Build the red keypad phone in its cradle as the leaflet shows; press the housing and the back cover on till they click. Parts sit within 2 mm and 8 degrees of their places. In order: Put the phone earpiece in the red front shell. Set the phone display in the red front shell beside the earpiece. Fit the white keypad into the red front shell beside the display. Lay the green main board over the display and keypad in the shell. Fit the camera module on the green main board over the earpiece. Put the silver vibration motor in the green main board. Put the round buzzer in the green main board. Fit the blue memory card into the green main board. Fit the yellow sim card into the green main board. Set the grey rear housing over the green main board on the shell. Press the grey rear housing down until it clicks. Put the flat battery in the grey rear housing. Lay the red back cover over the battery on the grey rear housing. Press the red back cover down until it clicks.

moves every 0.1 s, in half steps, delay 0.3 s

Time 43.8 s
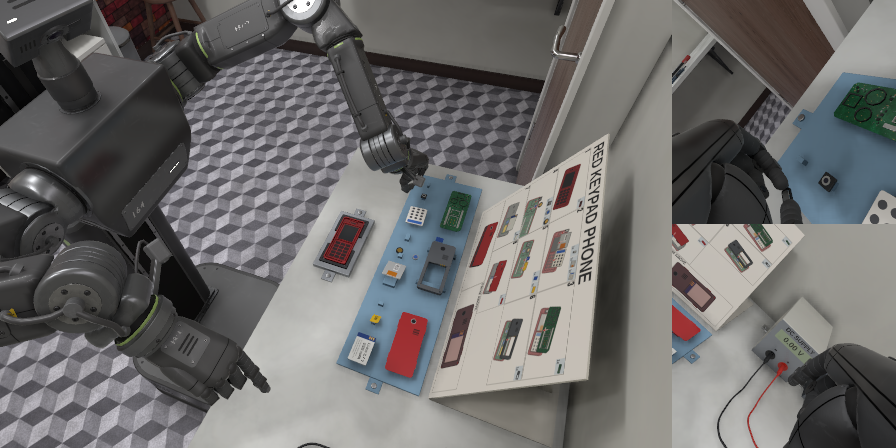C552 R457632296500600500593500463061t513489603i513589604m505537563r491534556l482533550e361583287 L527682415500600501431500428004t515473590i515450592m505464559r492466552l482467547e480595450

L418500453498582501500e502522554
L417502452498584501500e504534554
L418506453498584501500e506546554
L419510455498584501500e507558551
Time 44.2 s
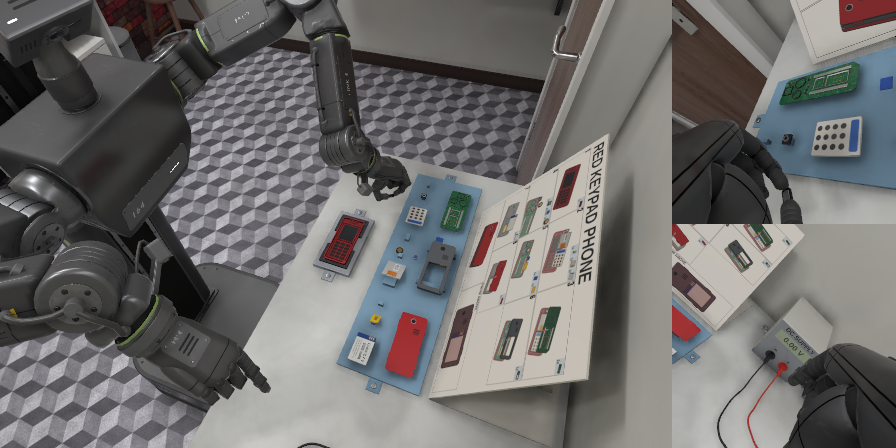C552 R457632296500600500593500463061t513489603i513589604m505537563r491534556l482533550e361583287 L514682407500600501406500467004t515474591i515450592m505464559r492466552l482467547e479594459

L429516461498578501500e507566551
L443526470498568501500e507568542
L462526480498550501500e504554529
L479520491
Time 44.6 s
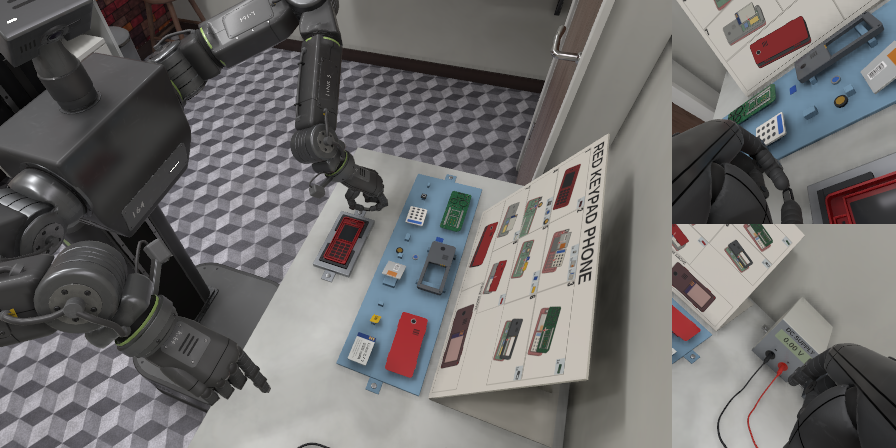C552 R457632296500600500593500463061t513489603i513589604m505537563r491534556l482533550e362583286 L501683399500600501401500513004t515474591i516450592m505464559r492466552l482467547e480600467

hold
hold
hold
hold
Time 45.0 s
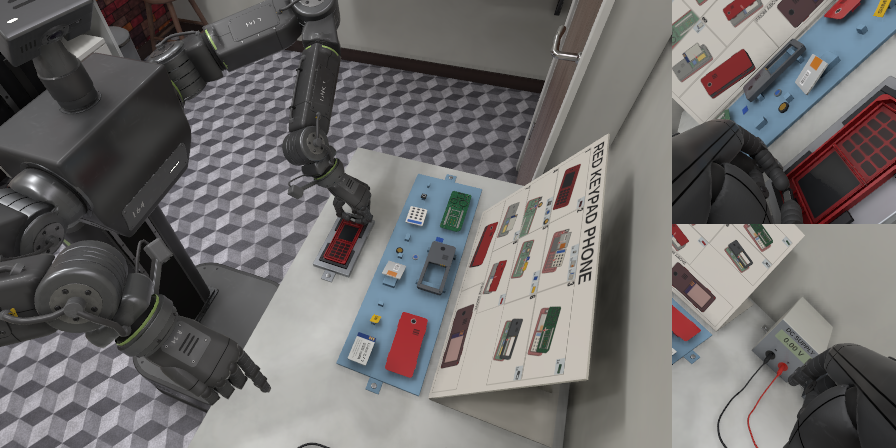C552 R457632296500600500593500463061t513489603i513589604m505537563r491534556l482533550e362583287 L495687396500600501408499538004t515474591i516450592m505464559r492466552l482467547e481608472

hold
hold
hold
L499498503
L499498503500502500500
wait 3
L499502503500498500500
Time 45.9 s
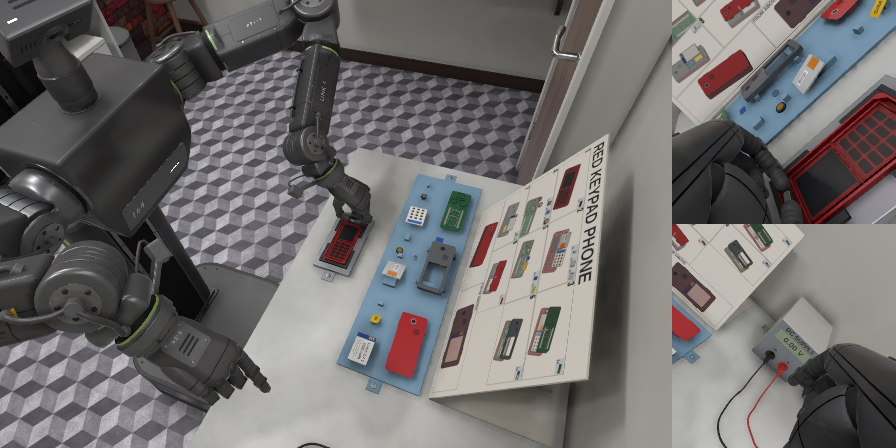C552 R457632296500600500593500463061t513489603i513589604m505537563r491534556l482533550e362583287 L495687396499600500408499539004t515474591i516450592m505464559r492466552l482467547e481609473

L499504503
L499506503
L499506503
L499506503
L499504503499500498500
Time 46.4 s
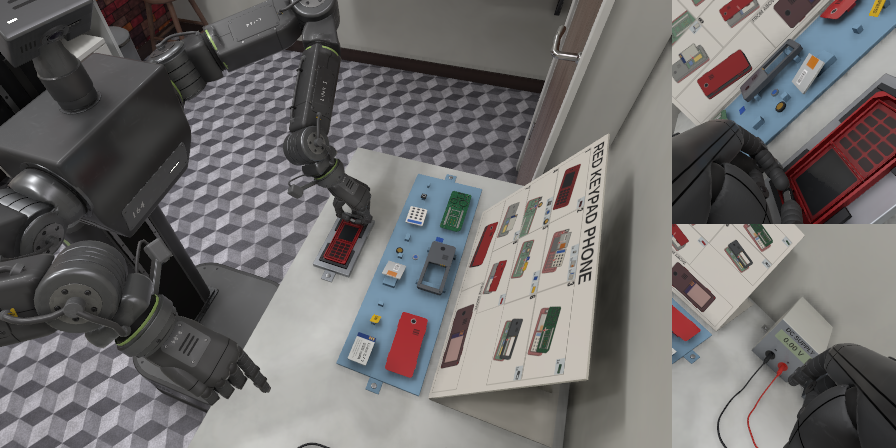C552 R457632296500600500593500463061t513489603i513589604m505537563r491534556l482533550e362583287 L495687396499600501408499539004t515474591i516450592m505464559r492466552l482467547e481609473

hold
hold
L498498501
hold
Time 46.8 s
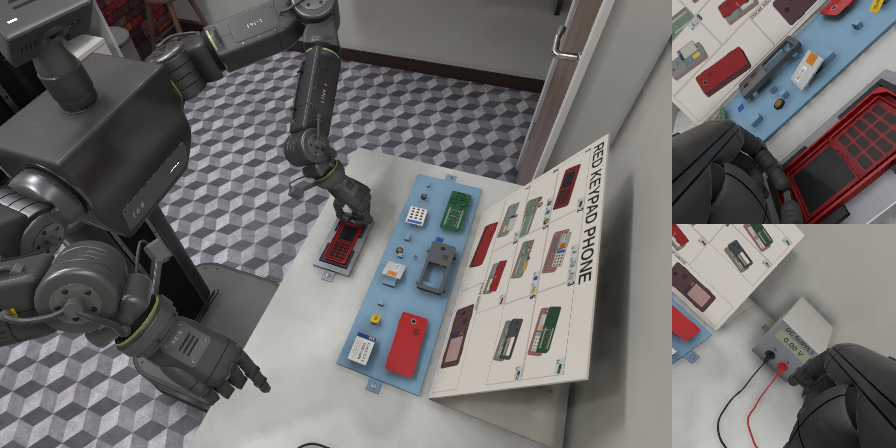C552 R457632296500600500593500463061t513489603i513589604m505537563r491534556l482533550e362583287 L495688396499600501408499539004t515474591i516450592m505464559r492466552l482467547e481610473

hold
hold
L498498501
hold
